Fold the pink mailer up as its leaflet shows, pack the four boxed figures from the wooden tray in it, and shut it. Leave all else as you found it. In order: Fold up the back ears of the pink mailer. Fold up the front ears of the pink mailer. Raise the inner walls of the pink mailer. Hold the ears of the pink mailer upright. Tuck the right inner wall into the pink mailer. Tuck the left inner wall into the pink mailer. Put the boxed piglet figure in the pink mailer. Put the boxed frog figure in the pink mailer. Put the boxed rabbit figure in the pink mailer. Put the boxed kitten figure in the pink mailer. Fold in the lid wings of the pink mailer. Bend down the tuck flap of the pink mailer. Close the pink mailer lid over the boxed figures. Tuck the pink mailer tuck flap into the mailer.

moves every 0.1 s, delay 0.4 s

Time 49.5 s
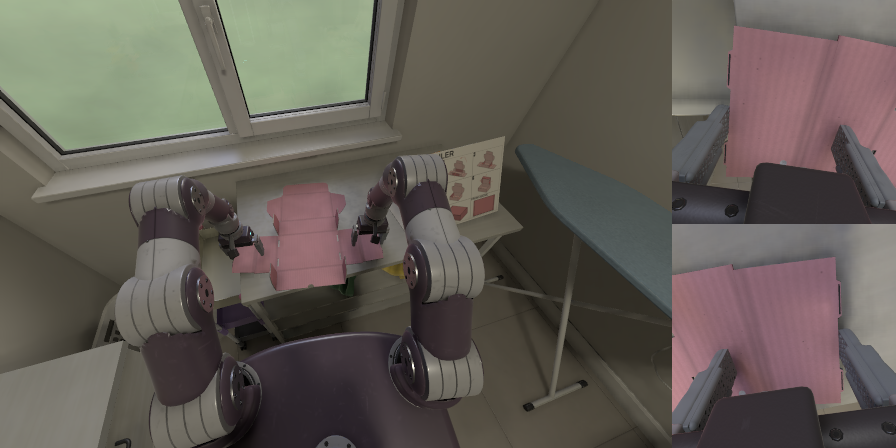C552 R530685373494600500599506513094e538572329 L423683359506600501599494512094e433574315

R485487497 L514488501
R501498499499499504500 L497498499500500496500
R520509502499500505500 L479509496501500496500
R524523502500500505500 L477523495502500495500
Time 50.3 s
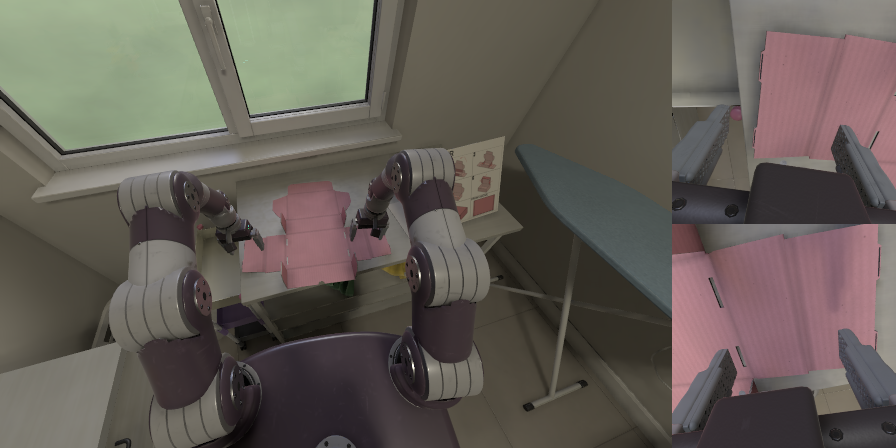C552 R531682373488599499598512513094e541570329 L423679359511599502599488512094e431572314

R486471496502499510500 L514470500505500491500
R484461496502499511500 L516461501505500490500
R479459495502499510500 L521459501504501490500
R472463495501500507500 L528463503
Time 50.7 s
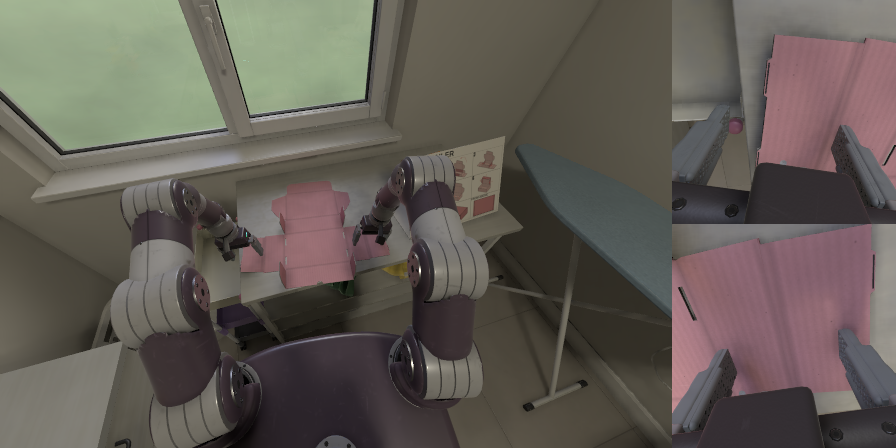C552 R531687372483599500598517513094e542574330 L423685359516599504598484512094e429576315

R465468495 L535468504
R459473494500500499500 L542473505500500501500
R455477493500500496482 L546477505500499503482
R458484493500500495500 L543484504499499505500
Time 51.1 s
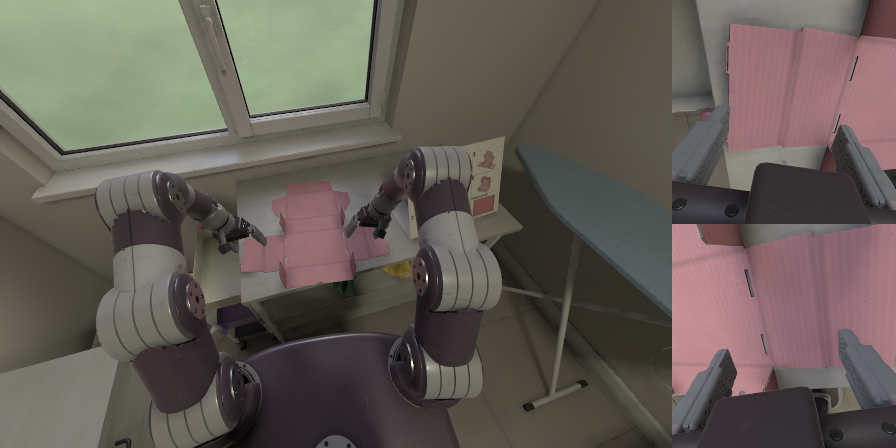C552 R523672372470595503594530515094e543565324 L431670360529595511595470510094e430567309

R464491494500500494484 L537491504499500506480
R473498496501500493500 L528497504499500506500
R484500498501501494500 L517499502499500506500
R506494500 L494494498500500503500
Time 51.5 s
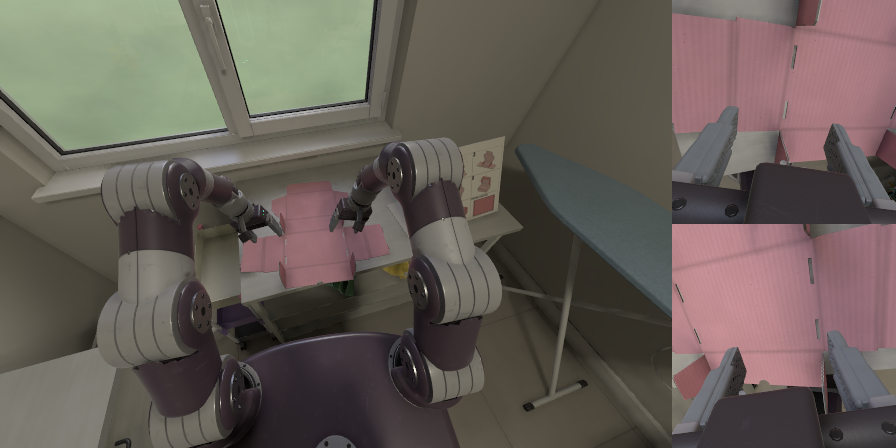C552 R506661369472596504595527514076e534558318 L448659362526596511596473510076e440559306

R527486502500500501496 L473486496500500500496
R536478503499499500500 L464478494
R533476500498500498489 L471476496499500501515
R521488483497500495500 L501490502501499506500
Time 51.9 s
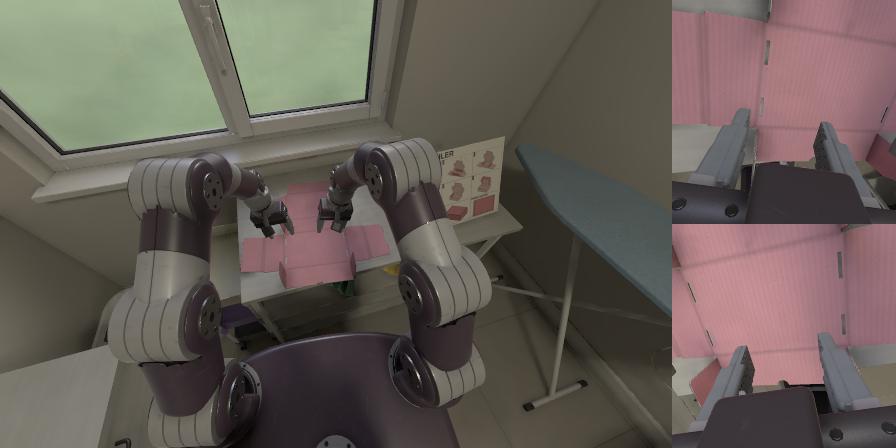C552 R497660368481598505597518513059e526557315 L457658363517598509598482511060e449557305

R510504465497500492490 L531510508503499509526
R504514453496500491500 L548527511505499510500
R504516450495500490489 L548536510506499510504
R504519450494500491500 L537544507504500508500
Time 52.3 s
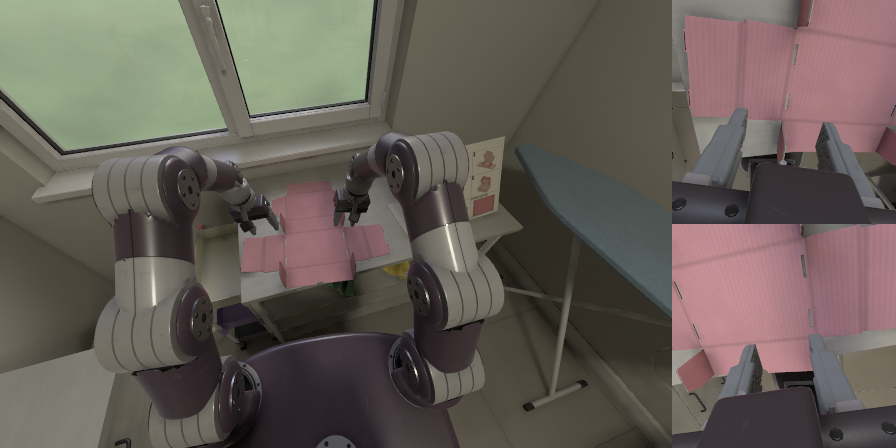C552 R510652367483599502598516513044e533552312 L448650362515598509598484511071e446553302

R502522453495500492500 L523550503502500505500
R500524463 L511549501500500502500
R499523474498500498500 L504541499499500501500
R500514486 L501523499
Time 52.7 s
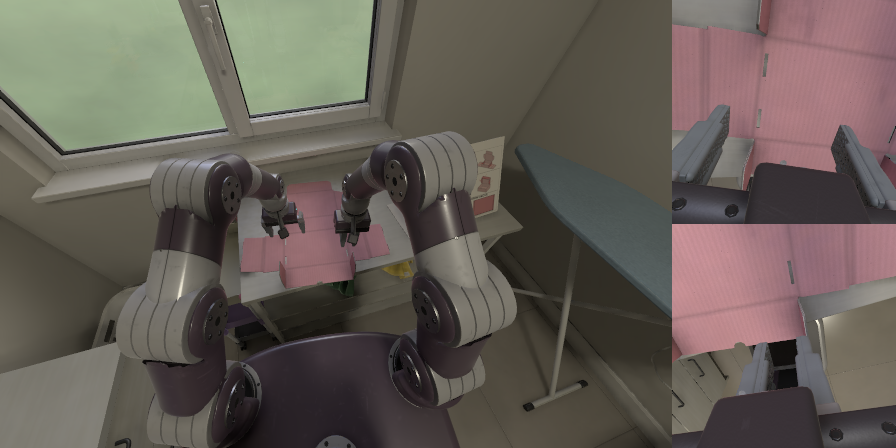C552 R511659348496600496599504513023e529549305 L465665367500599515599498512094e458561309

hold
hold
hold
R511499513501499501517 L506503503500499499500
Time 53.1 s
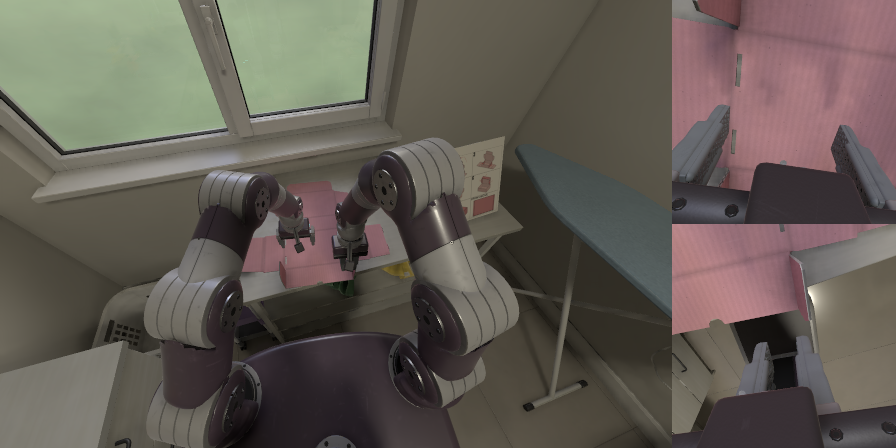C552 R511668336501600493599500513023e526551305 L468681367498599513599501512094e462572315

R523500526502499502537 L512507506
R532501536503499503500 L515509507500498500500
R535501542504499504516 L514508506
R533502545504499503500 L508508502
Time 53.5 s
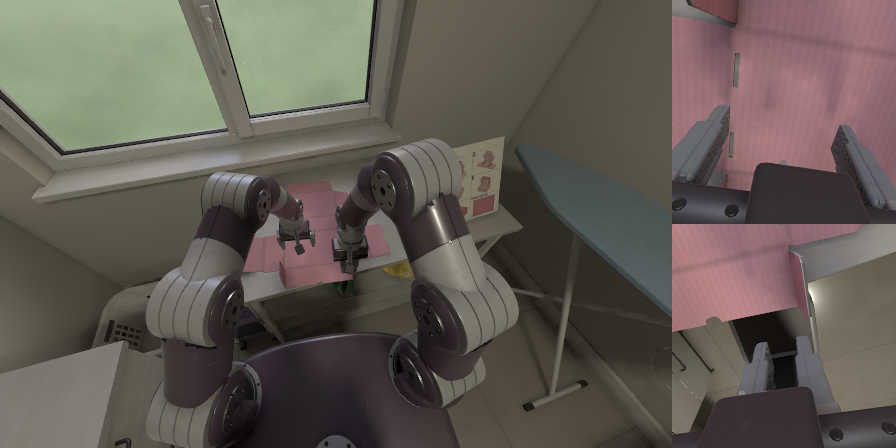C552 R513668338500600494599501513028e528552306 L469682368498599514599500513094e463572316

R530505547503499502514 L502508500
R527514551502499502500 L499510499
R525523552501500501505 L499510499
R519532543501500501500 L500508499
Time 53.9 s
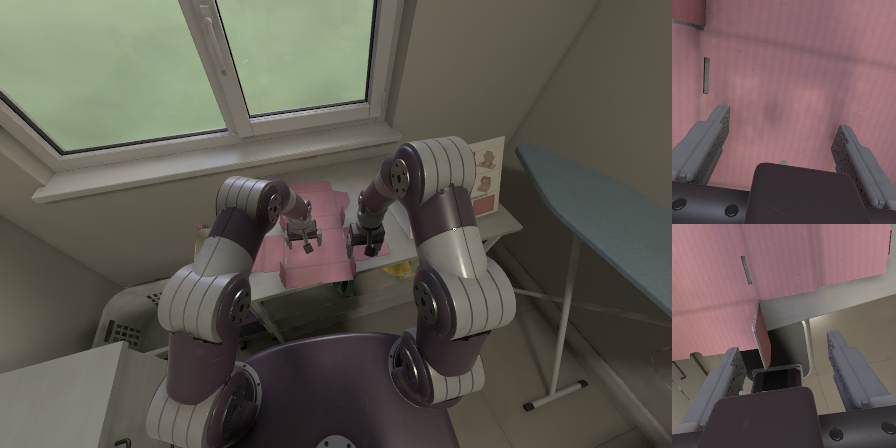C552 R526669354495600497599505515075e536555314 L474686370498599514599500515094e465577318

R512537529
R505535515
R501529505
R497517500
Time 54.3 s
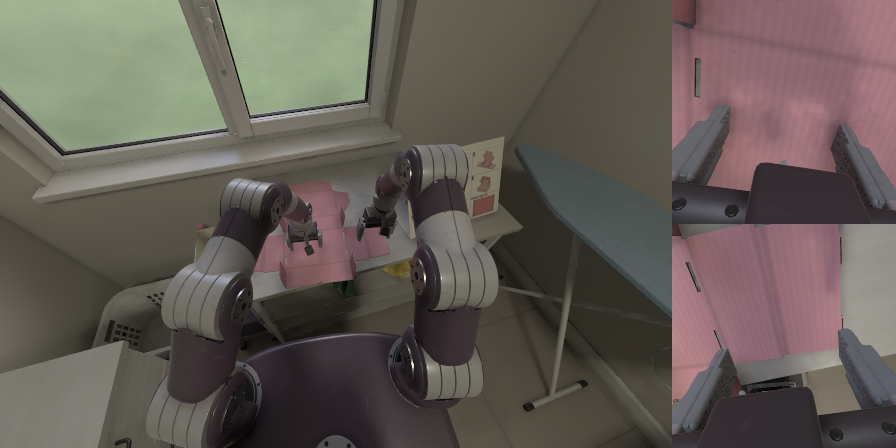C552 R536676373493600498599507515094e541565325 L474687371498599514599500514094e465578319

R494506499
R491502499
R490502498
R490502498500500502500
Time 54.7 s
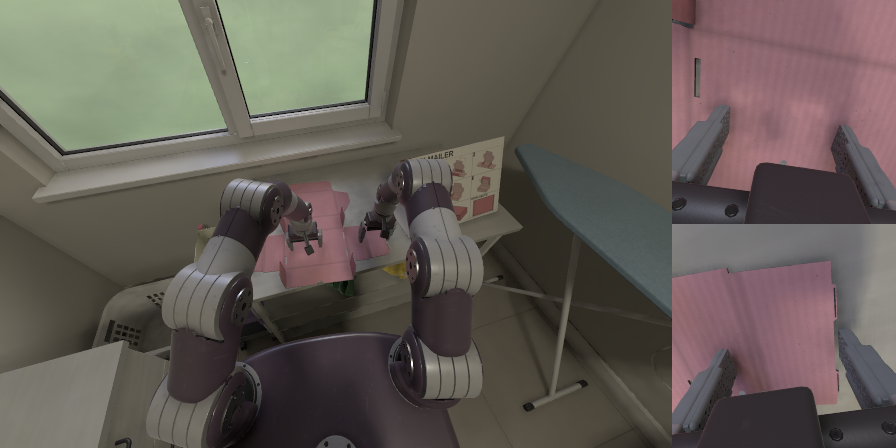C552 R538689378492600498598508516094e543578334 L474687371498599514599500514094e466578319

hold
hold
R491499498
R493496499
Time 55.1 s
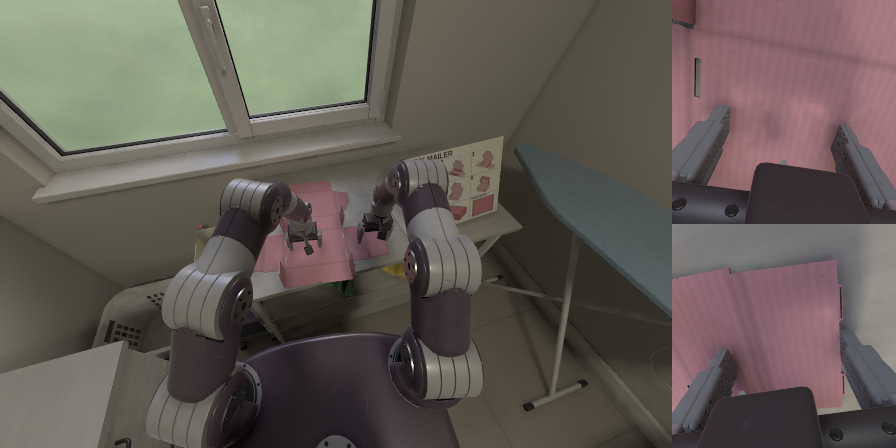C552 R536690378494600500599506515094e541578334 L473687371498599514599500514093e465578320

R495493499
R496491499
R496491499
R495490499
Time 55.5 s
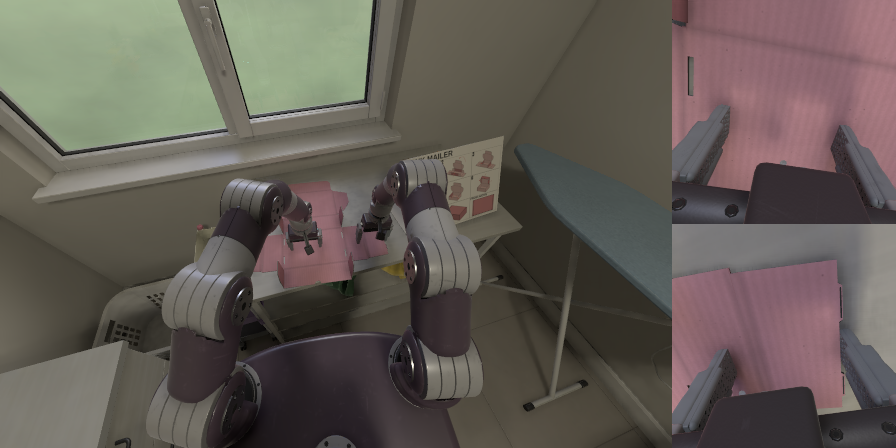C552 R535689378494600500599506515094e540578334 L473687371498599514599500514094e465578319

R494488498
R492486498
R490485498
R489485497
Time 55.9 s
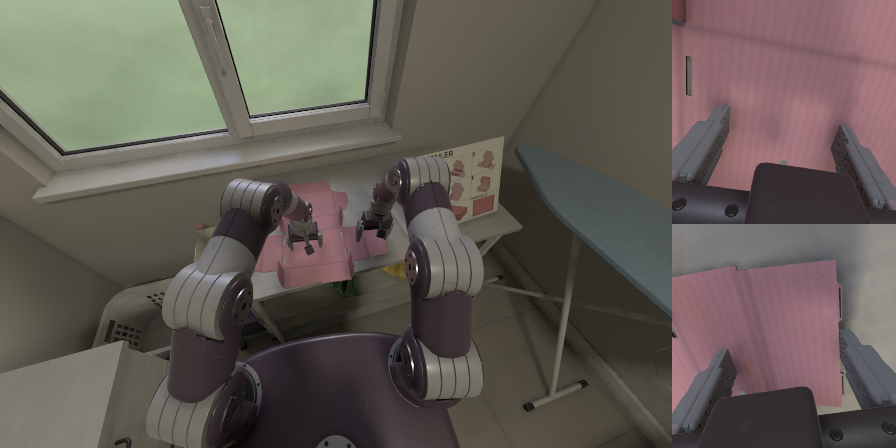C552 R535686378493600499599507515094e541575332 L474687371498599514599500514094e465578319

R487485497
R488488497 L498505499
R503497500499500502500 L498491499
R520505502499500504500 L494476498500500500500
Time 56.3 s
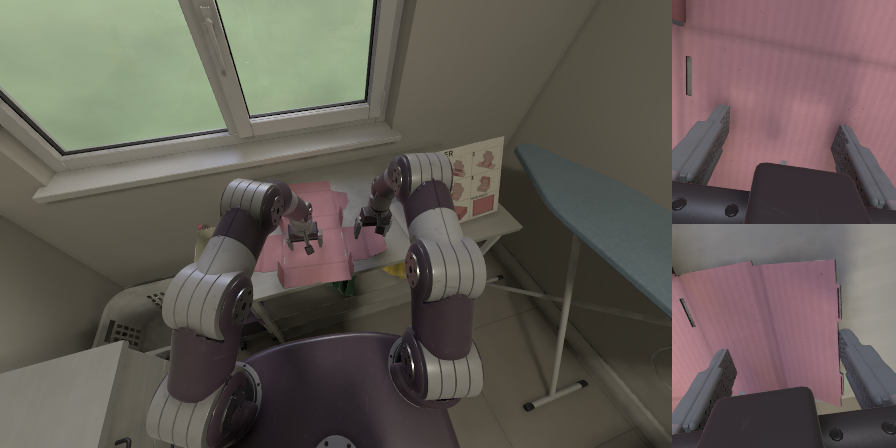C552 R532680378493600500599507515094e539571330 L474687371498599514599500514094e465579319

R525509503500500504500 L479469494499500498500
R520508501502500503500 L459472487496500496500
R510505500 L438480484495500495500
L427488483495500495500
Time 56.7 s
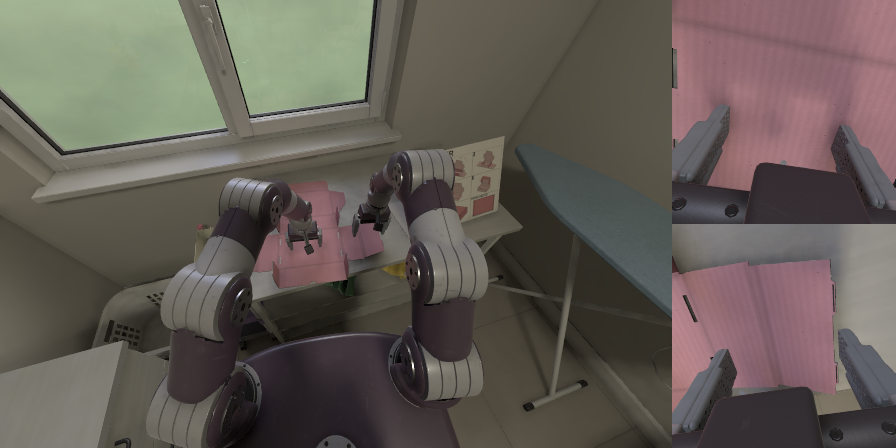C552 R534678377490600498598510515094e542570329 L473683370498599513599500514094e465575317

L427497485496500495500
L435504488496500495500
L447509490497500496500
L458511492498500497500
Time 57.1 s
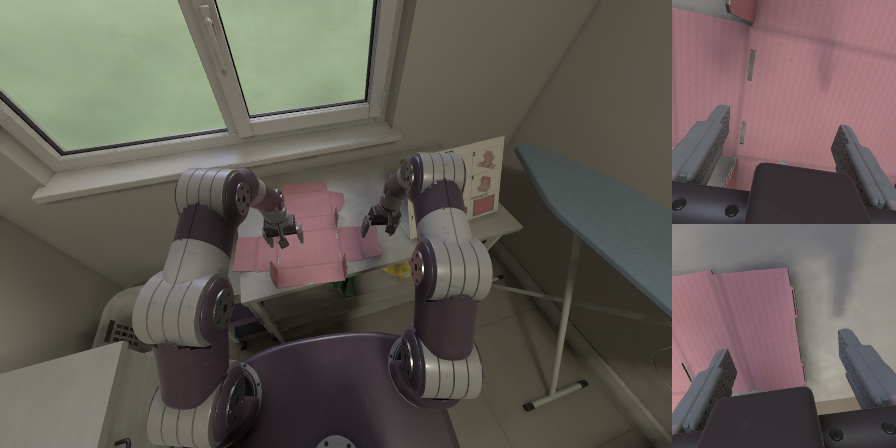C552 R539681378488599500598512515094e546572330 L451675365505600508599494514094e449567313

L476508495
L491503497
hold
hold
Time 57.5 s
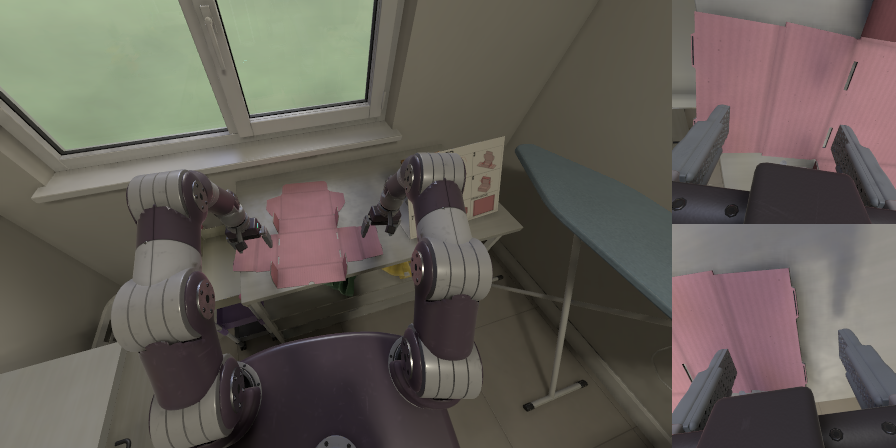C552 R539681378488599500598512515094e546572330 L428678361512599504598488514094e434570313

R492503496500501501500 L489500500500501499500
R485508493499502502500 L480503501500502498500
R485515494 L483514501
R489519496500500501500 L494523500
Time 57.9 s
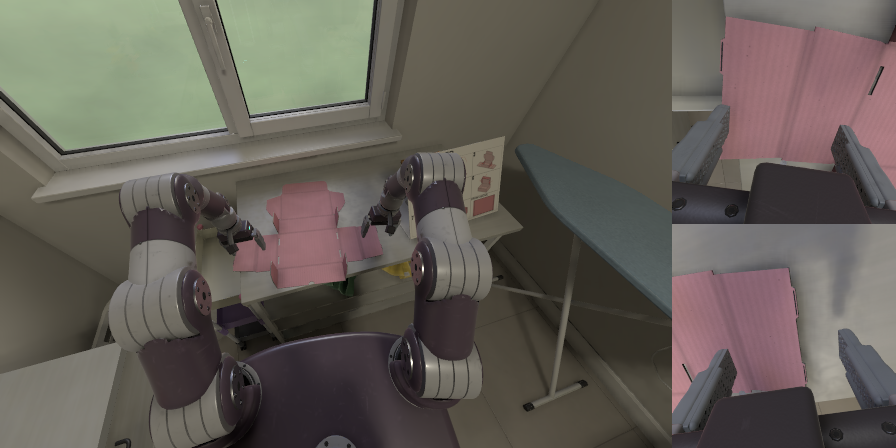C552 R539681378488599500598512515094e546572330 L426679360512599504598488515094e432571313

R492514498500500502500 L504518500
R492506498 L508507500501500499500
R492500498 L510500500
R491499497501500501500 L509499500
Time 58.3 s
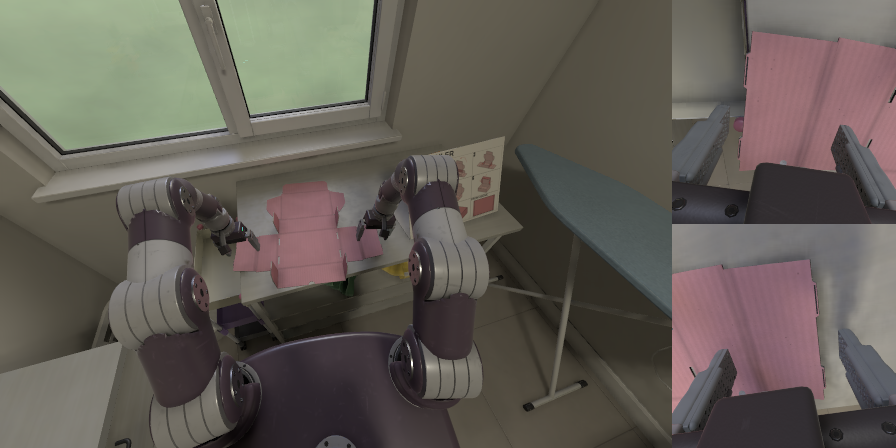C552 R535686376486599499598514514094e544574331 L420683361514599503598486513094e429574314

R494499498 L506499500
R497499499500500501500 Le499499505
hold
hold
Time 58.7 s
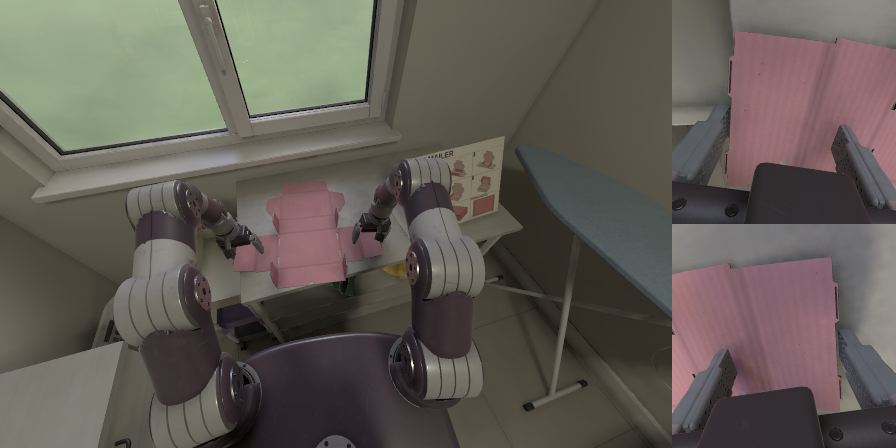C552 R531688376485599500598515514094e542576332 L423686362515599504598485513094e429577316

hold
R496494499501500503500 L504494499501500497500
R495487498501499506500 L506487499502500495500
R492479497501499508500 L508479500503500493500
